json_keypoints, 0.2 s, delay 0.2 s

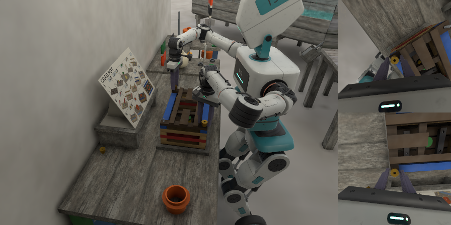R 450 -219 186, 0 0 -100, 44 90 0, 39. L 333 140 186, 0 0 -100, 78 -62 0, 39. Base. Camera 548 1055 900, -4 -81 -58, -100 5 -1
{"right": {"points": [450.5, -219.2, 306.0, 437.4, -245.6, 186.0, 463.4, -192.8, 186.0]}, "left": {"points": [333.1, 139.7, 306.4, 356.4, 121.5, 186.5, 310.5, 158.0, 186.3]}, "base": [0.0, 0.0, 0.000]}

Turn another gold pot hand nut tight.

{"right": {"points": [450.5, -219.2, 306.0, 442.3, -234.0, 186.0, 458.5, -204.3, 186.0]}, "left": {"points": [333.0, 139.7, 306.3, 346.0, 128.7, 186.4, 320.6, 150.7, 186.3]}}
